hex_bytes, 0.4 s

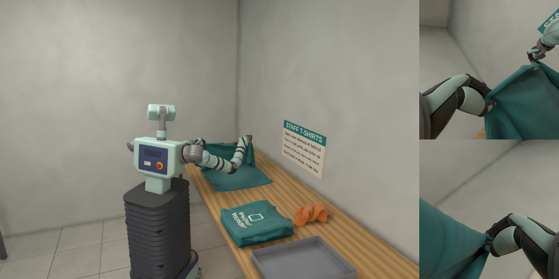R 322 730 2212, 33 67 66, 30 -74 60, 0, tips 14 36 103, 18 46 105, 3 43 103. L -51 728 2093, 54 67 51, -31 72 -62, 0, tips 14 -39 102, 19 -47 105, 4 -46 103. Base. Camera 960, 0 31 95, 100 1 0

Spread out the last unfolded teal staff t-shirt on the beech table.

7967BC7A5800800800FFE80080080080080080080080080087184D7C7800800800FFF800800800800800800800800800875879800
